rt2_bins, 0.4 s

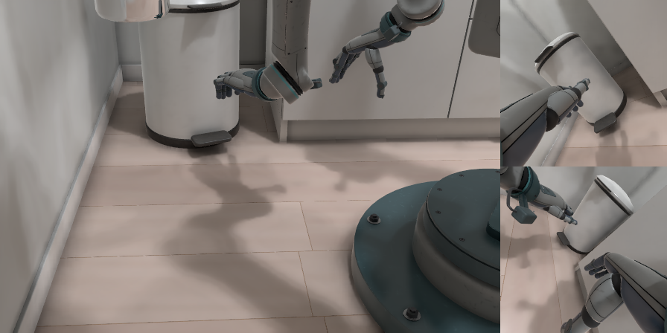R 392 -185 218, 0 0 -100, 99 -11 0, 93, tips 15 -10 122, 21 103 119, 4 105 123, -13 105 119, -28 101 98. L 586 -36 168, 39 -17 -91, -82 38 -42, 0, tips 65 -96 79, 23 -88 110, 5 -93 116, -14 -87 111, -33 -77 96. Camera -19 877 660, 47 -73 -50, -84 -55 2

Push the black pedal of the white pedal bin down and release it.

0 128 128 99 128 128 128 0 128 128 128 128 128 128 128 128 128 128 128 128 128 128 128 128 128 98 128 128 128 255 128 128 128 128 128 128 128 128 128 128 128 128 128 128 128
